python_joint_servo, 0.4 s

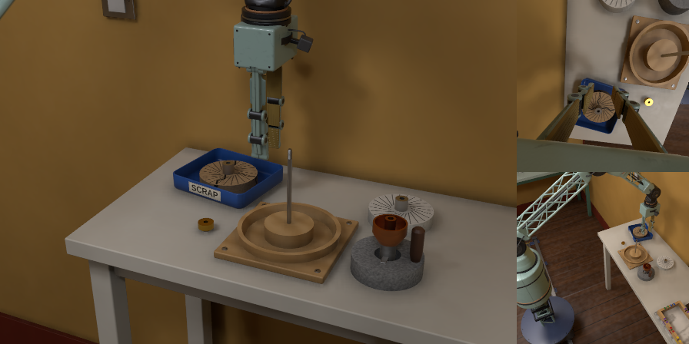R joints 1 54 79 0 47 -91, 957 -11 116, 0 0 -100, -100 0 0, 48. Torso joints 222. Camera -193 -515 661, 82 37 -44, 41 -91 -1
arm.servo_j([0.014, 0.937, 1.376, 0.006, 0.828, -1.593])
arm.gripper.move(0.048)
torso.move(0.222)

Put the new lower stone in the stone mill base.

arm.servo_j([0.118, 0.941, 1.354, -0.001, 0.848, -1.693])
